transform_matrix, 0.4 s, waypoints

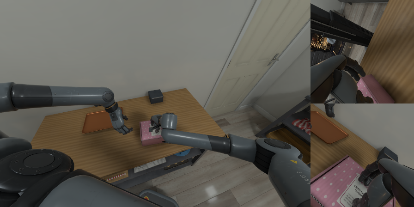R 480 137 101, -7 7 -100, 80 60 -1, 40, tips 17 18 124, 26 75 125, 6 75 125, -15 75 121. L 403 291 180, 47 -23 -85, 83 43 35, 50, tips 17 -13 124, 27 -80 125, 6 -80 124, -16 -80 121. Base. Head 18 45. Camera 127 24 696, 67 21 -71, 30 -95 0
right matrix: -0.595 0.801 -0.069 0.480 0.798 0.599 0.069 0.137 0.097 -0.014 -0.995 0.101; gripper: 0.040; thumb: 0.017 0.018 0.124; index: 0.026 0.075 0.125; middle: 0.006 0.075 0.125; ring: -0.015 0.075 0.121
left matrix: -0.285 0.833 0.474 0.403 0.872 0.431 -0.231 0.291 -0.397 0.348 -0.849 0.180; gripper: 0.050; thumb: 0.017 -0.013 0.124; index: 0.027 -0.080 0.125; middle: 0.006 -0.080 0.124; ring: -0.016 -0.080 0.121
base: 0.000 0.000 0.000
head: 0.306 0.785

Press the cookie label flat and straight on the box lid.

right matrix: -0.595 0.800 -0.080 0.454 0.798 0.600 0.066 0.125 0.101 -0.024 -0.995 0.098; thumb: 0.016 0.018 0.123; index: 0.026 0.075 0.124; ring: -0.016 0.075 0.121
left matrix: -0.286 0.832 0.475 0.404 0.872 0.431 -0.232 0.292 -0.398 0.348 -0.849 0.179; index: 0.026 -0.080 0.125
